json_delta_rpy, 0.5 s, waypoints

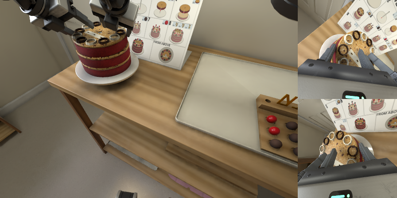R 572 168 187, 66 27 -70, 3 -94 -34, 70. L 566 293 181, 68 -26 -69, 4 -92 39, 70. Base. Camera 119 9 355, 66 8 -74, 11 -99 0

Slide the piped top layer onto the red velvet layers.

{"right": {"position": {"x": 0.1, "y": -7.5, "z": 6.7}, "rotation": {"roll": 0.1, "pitch": -0.3, "yaw": 0.8}, "grip": 0.62}, "left": {"position": {"x": -2.1, "y": 8.3, "z": 6.8}, "rotation": {"roll": 0.0, "pitch": -0.1, "yaw": 0.6}, "grip": 0.62}}
